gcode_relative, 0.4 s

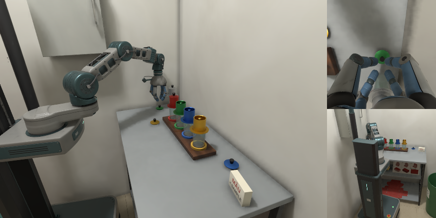R 604 396 84, 0 0 -100, 59 81 0, 30, tips 0 -25 157, 24 0 157, 0 24 158, -24 0 157. Camera 453 -749 486, 14 91 -39, 99 -17 -3

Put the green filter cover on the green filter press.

G91 G1 X-0.5 Y1.6 Z-6.0 A-0.3 B0.3 C0.0 S30.1
